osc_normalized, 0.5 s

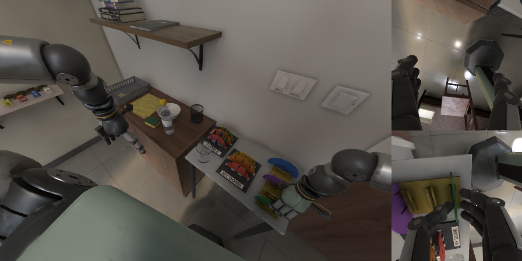R 381 -213 877, -10 10 -99, -95 27 13, 11, tips 0 -15 144, 23 13 147, 0 13 147, -23 13 147. L 297 405 1053, 0 0 -100, 0 -100 0, 126, tips 0 76 145, 23 -74 147, 0 -74 147, -23 -74 147. Base. Camera 126 33 1463, 62 28 -74, 41 -91 0

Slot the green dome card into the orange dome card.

[0.000, -0.001, -0.017, 0.000, 0.000, 0.000, 0.98, 0.000, 0.025, -0.004, 0.000, -0.020, -0.007, 0.000, -0.015, -0.006, 0.000, -0.017, -0.007, 0.000, 0.000, 0.000, 0.000, 0.000, 0.000, -1.00, 0.000, 0.000, 0.000, 0.000, 0.000, 0.000, 0.000, 0.000, 0.000, 0.000, 0.000, 0.000, 0.000, 0.000, 0.000]
